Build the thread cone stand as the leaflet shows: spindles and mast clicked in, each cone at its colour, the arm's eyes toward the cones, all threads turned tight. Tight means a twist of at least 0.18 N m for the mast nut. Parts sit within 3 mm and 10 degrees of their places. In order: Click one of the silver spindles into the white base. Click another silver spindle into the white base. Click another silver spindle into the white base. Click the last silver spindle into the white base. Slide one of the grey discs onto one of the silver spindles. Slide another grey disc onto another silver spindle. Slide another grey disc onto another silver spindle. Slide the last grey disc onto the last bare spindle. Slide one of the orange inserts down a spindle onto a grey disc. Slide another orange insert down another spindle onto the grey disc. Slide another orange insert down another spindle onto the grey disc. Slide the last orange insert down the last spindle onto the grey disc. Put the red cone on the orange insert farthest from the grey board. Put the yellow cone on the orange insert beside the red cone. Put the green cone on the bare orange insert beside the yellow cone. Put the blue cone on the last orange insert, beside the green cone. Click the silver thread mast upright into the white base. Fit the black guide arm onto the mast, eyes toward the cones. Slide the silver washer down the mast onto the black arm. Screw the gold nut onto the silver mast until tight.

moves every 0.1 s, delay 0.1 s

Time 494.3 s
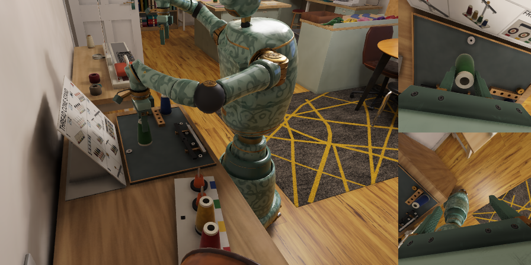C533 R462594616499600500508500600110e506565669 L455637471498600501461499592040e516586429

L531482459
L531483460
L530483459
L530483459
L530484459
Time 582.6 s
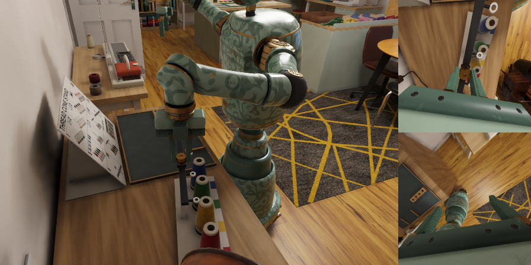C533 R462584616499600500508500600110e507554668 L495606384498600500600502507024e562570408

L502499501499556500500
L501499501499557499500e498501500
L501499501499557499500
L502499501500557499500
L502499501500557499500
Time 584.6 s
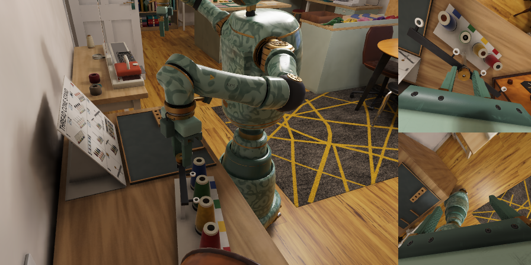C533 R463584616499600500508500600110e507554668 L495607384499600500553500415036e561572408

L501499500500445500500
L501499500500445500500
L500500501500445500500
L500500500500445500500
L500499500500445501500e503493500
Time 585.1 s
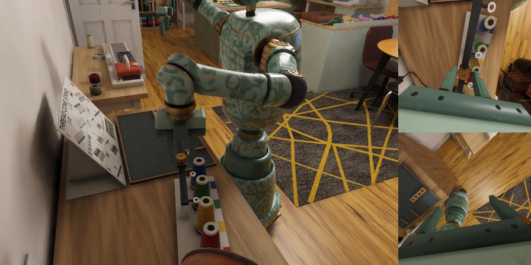C533 R462584616499600500508500600110e507554668 L495607384499600500599501516036e562570408

L501500500499445500500
L501500500500444500500
L500500501500444500500
L500499501500444500500
L500499500500445501500
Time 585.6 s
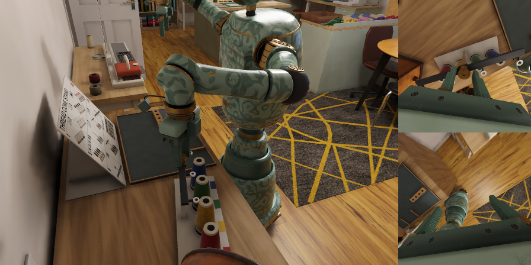C533 R462584616499600500508500600110e507554668 L495607384499600500535501594036e563567408

L501499500500445501500
L501500500500445500500
Re500501500 L500500500500444500500e500492501
L500499500500444500500
L500499501500445500500
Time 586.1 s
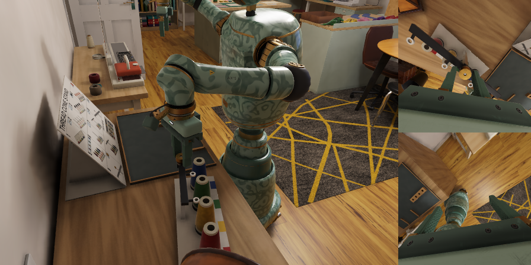C533 R463584616499600500508500600110e507554668 L495607384499600500435499576036e563564408

L500499501500444501500
L501499500500445501500
L501500500500445500500
L500500500500445500500
L500500500500449500500
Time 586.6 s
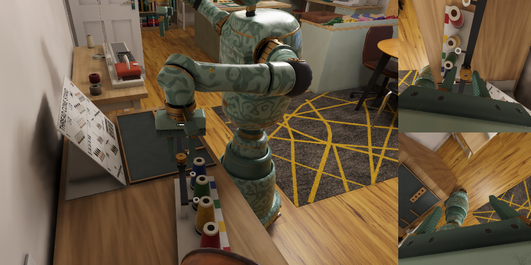C533 R463584616499600500508500600110e507554668 L495607384498600500400498492036e563562408

L500499500500469500500
L501499500500490500464
hold
hold
hold
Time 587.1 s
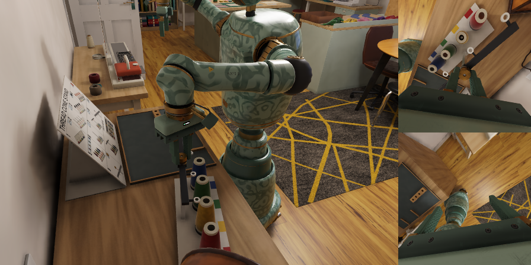C533 R462584616499600500508500600110e507554668 L495607384499600500422499438024e563561408

L501500501500506500500
L501500501500524500500
L501500501500543500500
L502500501500551500500e501503499
L502500501500552500500
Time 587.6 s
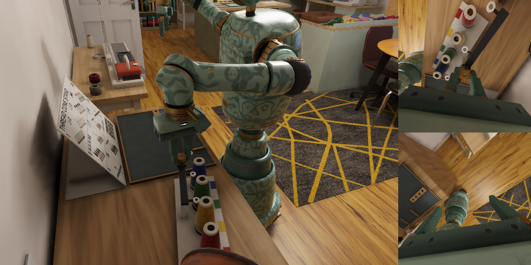C533 R462584616499600500508500600110e507554668 L495607384499600500409499459024e563562408

L502500501500552500500
L502500501500553500500
L502500501500554500500
L502500501500553499500
L502500501500553499500
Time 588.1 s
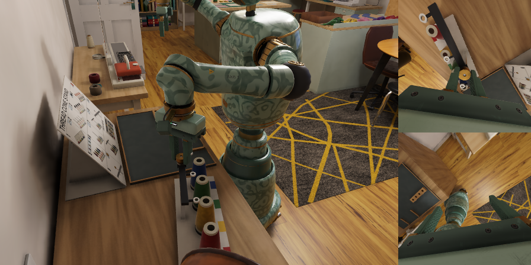C533 R462584616500600500508500600110e507554668 L495607384498600500415499552024e563564408

L502499501500553499500
L502499501500553499500e500502499
L502499501500552499500
L502499501500553499500
L502499501500548499500
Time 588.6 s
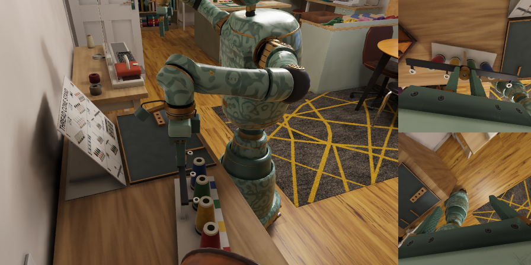C533 R462584616500600500508500600110e507554668 L494607384498600500506500600024e563566408

L502499501500529499500
hold
hold
L502499501500502499500
L503499501500507499500
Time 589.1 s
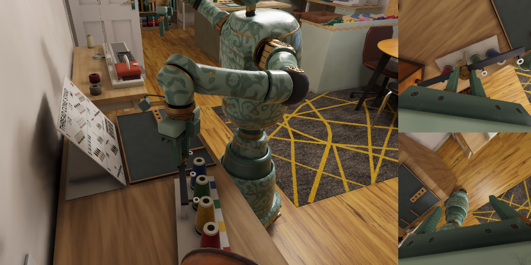C533 R462584616499600500508500600110e507554668 L494607384498600500548501588024e563568408

L503499501500511499500
L503500501500513499500
L503500501500514499500
L503499501500514499500
L502500501500514499500
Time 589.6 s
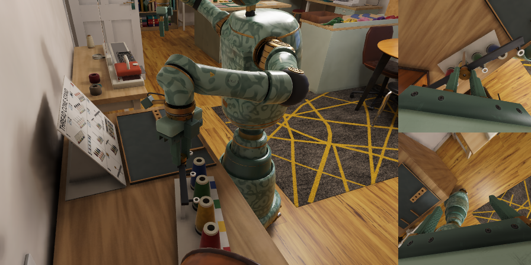C533 R462584616499600500508500600110e507554668 L495607384498600500564501577024e563568408

L502500501500514499500
L503499501500514499500
L503499501500514499500
L503499501500514499500
L503499501500514499500
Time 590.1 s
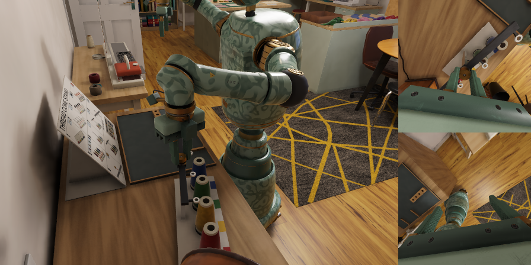C533 R462584616500600500508500600110e507554668 L495607384498600500581502559024e563569408

L503499501500515499500
L502500501500515499500
L502500501500514499500
L503499501500514499500
L503499501500514499500e501498500
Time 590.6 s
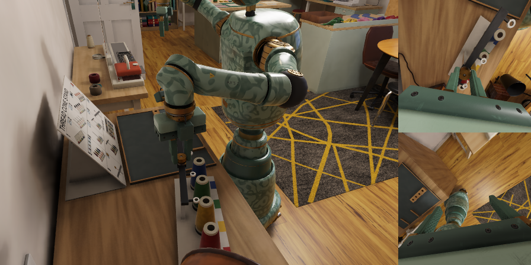C533 R462584616499600500508500600110e507554668 L495607384498600500593502537024e562569408

L503499501500511499500
L503499501500507499500
L503499501500506499500
L502500501500506499500
L502499501500505499500
